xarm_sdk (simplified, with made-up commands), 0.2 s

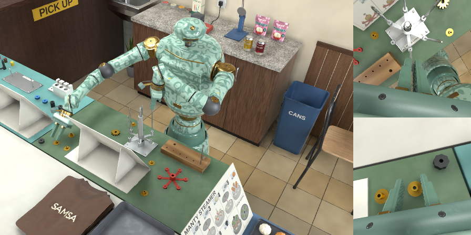R 761 -393 49, 69 -1 -72, 0 -100 1, 30. L 447 22 257, 11 -13 -99, -76 -65 0, 5. Base. Camera 1607 845 1356, -67 -39 -63, -54 84 6
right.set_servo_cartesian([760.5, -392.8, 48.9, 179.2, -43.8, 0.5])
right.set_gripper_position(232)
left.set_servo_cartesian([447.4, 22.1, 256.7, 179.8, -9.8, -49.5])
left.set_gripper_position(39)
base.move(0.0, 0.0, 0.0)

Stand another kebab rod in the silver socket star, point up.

right.set_servo_cartesian([760.4, -393.4, 48.8, 179.2, -43.8, 0.5])
left.set_servo_cartesian([447.7, 22.7, 241.2, 179.8, -9.9, -49.5])
left.set_gripper_position(0)
